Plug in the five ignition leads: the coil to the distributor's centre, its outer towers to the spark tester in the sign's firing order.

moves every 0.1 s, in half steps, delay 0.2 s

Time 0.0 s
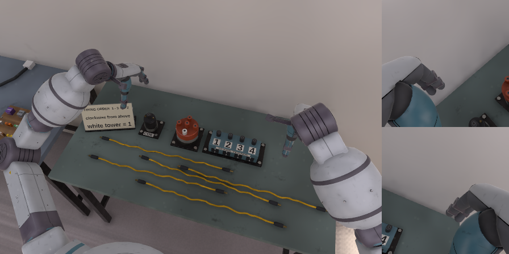C555 R578696382500600501547500588119t521486652i530630654m506630655e614697268 L440710439500600499454499411119t522514652i530370654m506370654e343722378

hold
B501500506
B503498521
B506497539
B508496551
B509496554
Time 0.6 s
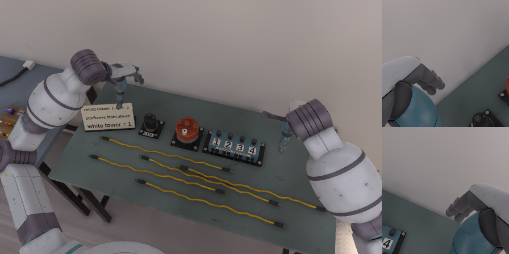C555 R573696387500600501544499590119t521486652i530630654m506630655e614697273 L433710439499600499457499410119t522514652i530370654m506370654e340722376

B508497546
B505498530
B502499512
hold
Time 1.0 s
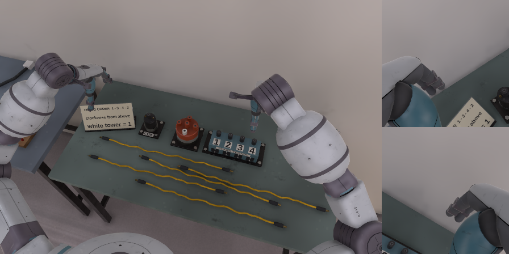C555 R551697408500600500530500595119t521486652i530630654m506630655e608697300 L404710438500600499471499404119t522514652i530370654m506370654e322722361

hold
hold
hold
hold
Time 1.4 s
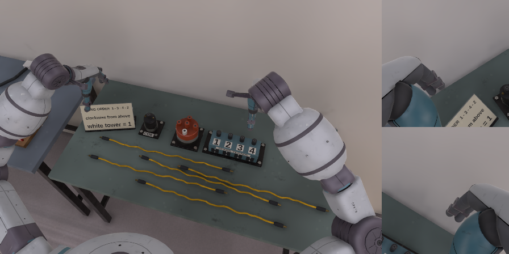C555 R551696408500600500529500596119t521486652i530630654m506630655e607697304 L404710437500600499472499404119t522514652i530370654m506370654e320722359

hold
hold
hold
R500492500e497502506 L500494500
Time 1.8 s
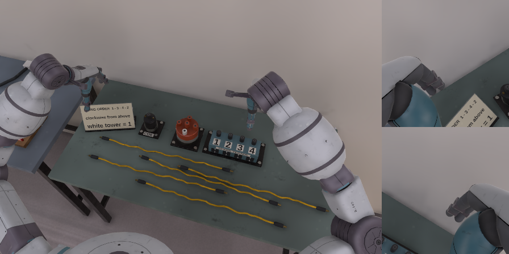C555 R550696408500600500529500596119t521486652i530630654m506630655e607697304 L403710438500600499472499404119t522514652i530370654m506370654e320722359

R498482500e494506513 L500484500e509500507
R498474498e492502513 L500474498e513496508
R500468498e491494511 L500468498500500500500e511486505
R500460500e491482509 L500458498e510474503
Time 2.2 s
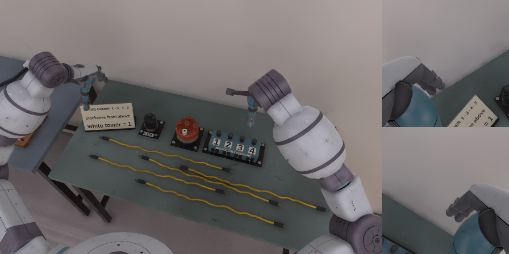C555 R550694408500600501529500596119t521486652i530630654m506630655e607697305 L403708438500600499472499404119t522514652i530370654m506370654e321721359

R500454498e489476509 L500454498e511470505
R500446500502500498500e487474512 L500448500e515468510
R498456500e489478511 L500456500e515474508
R498460500500500500500e491474507 L500458502e511470505
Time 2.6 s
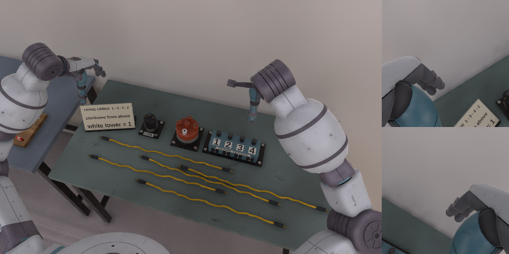C555 R550684408500600501529499596119t521486652i530630654m506630655e605694308 L403698437500600499472499404119t522514652i530370654m506370654e323717360

R500462502e493472505 L500462502e506470501
R500462500e493474505 L500464498e506472501
R500466500e494474503 L500464498e506472499
R500460500e494468503 L500460500502500500500e506466499
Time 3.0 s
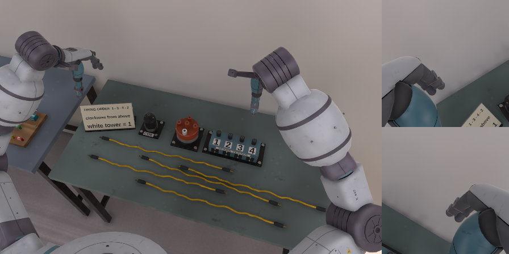C555 R550675408500600501529499596119t521486652i530630654m506630655e602688309 L403689437500600499472499404119t522514652i530370654m506370654e326710362

R500456500e492466503 L502458500e506462499
R500454498e492464503 L500454500e506460499
R500454498e492462501 L500452500e506458499
R500452500e492460501 L500452500e506458499
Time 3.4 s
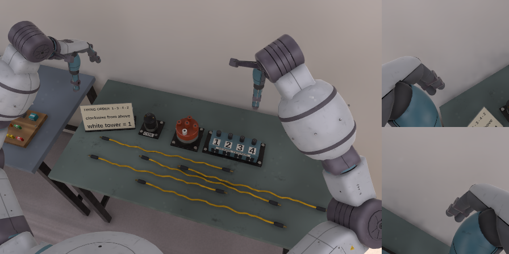C555 R550666408500600501529499596119t521486652i530630654m506630655e601682310 L403680437500600500472500404119t522514652i530370654m506370654e327703362

R500452500502500500500e492460501 L500452500e506458499
R500456500e492464501 L500456500e504460498
R500456500e492462501 L500456500e506460497
R498454500e490460501 L500454498e506458497
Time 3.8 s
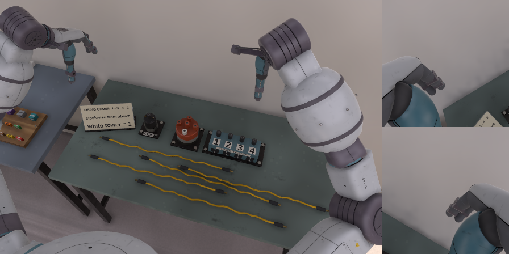C555 R550656408500600502529498596119t521486652i530630654m506630655e599673310 L403669437500600500472500404119t522514652i530370654m506370654e329694362

R500450498e490456499 L500452498e503456496
R500456498e492460497 L500458498e503458494
R500454498e491458495 L500454500502500500500e503458494
R500458500e491460495 L500458500e503460492
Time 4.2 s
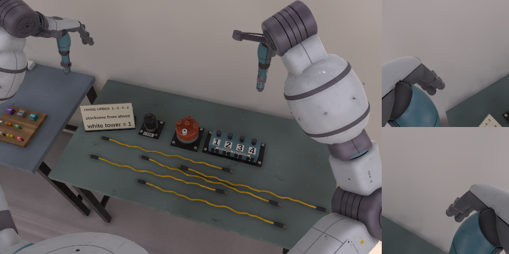C555 R550646408500600502529499596119t521486652i530630654m506630655e597665311 L403659437500600500472500404119t522514652i530370654m506370654e330684361

R500458500e489460495 L500458498e505458491
R498454498502500498500e487458494 L500454498e505454491
R500456498e489458491 L498454500e505452489
R500460500500500500500e487462490 L500460500e507458489
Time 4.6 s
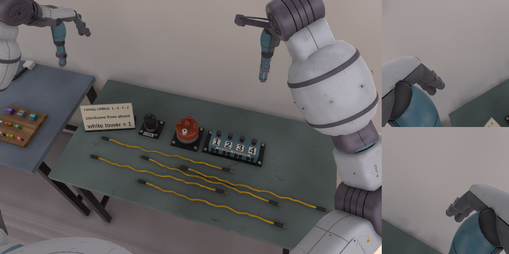C555 R550636407500600502529498596119t521486652i530630654m506630655e595656310 L403650437500600501472501404119t522514652i530370654m506370654e331675360

R500460500e485462490 L500462500e508458487
R500464502e482462488 L502466502e508458485
R502478504e482470486 L500476502e506462481
R500488504498500500500e482480486 L500488504498500500500e508472483
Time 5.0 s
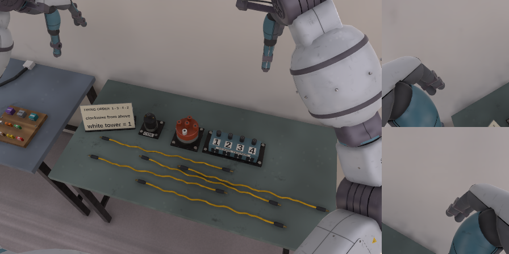C555 R550627407500600502529498596119t521486652i530630654m506630655e592647308 L403641437500600501472501404119t522514652i530370654m506370654e332666357

R501496506e485494496 L500496504e511488493
R501508506e491508505 L503508506498500500500e510504501
R501512506498500500500e495514507 L503510506
L500494502
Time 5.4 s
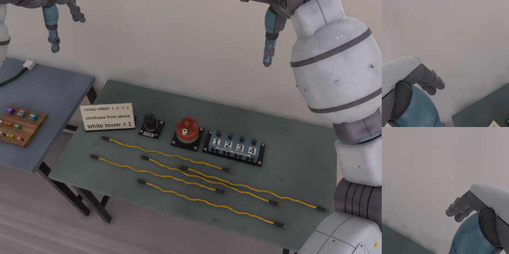C555 R550625408500600501529499596119t521486652i530630654m506630655e588642305 L403639437500600499472499404119t522514652i530370654m506370654e334660354

R500488498
hold
hold
hold
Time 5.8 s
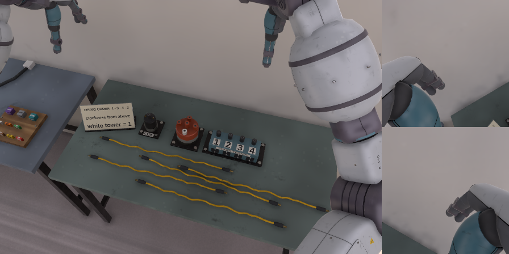C555 R550626409499600500529500596119t521486652i530630654m506630655e588644306 L403640438500600499472499404119t522514652i530370654m506370654e335661354

Li502500500m501500500
Li503500500m502500500
Li503500500m503500500
hold
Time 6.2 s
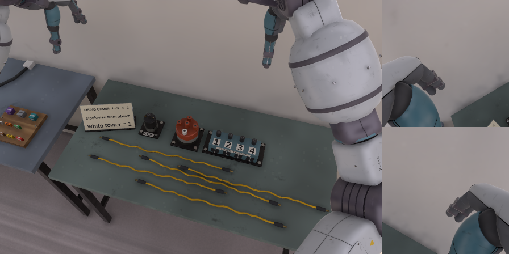C555 R550626409499600500529500596119t521486652i530630654m506630655e588644306 L403640438500600499472499404119t522514652i531371654m506370654e334661354

L500496498
hold
hold
hold
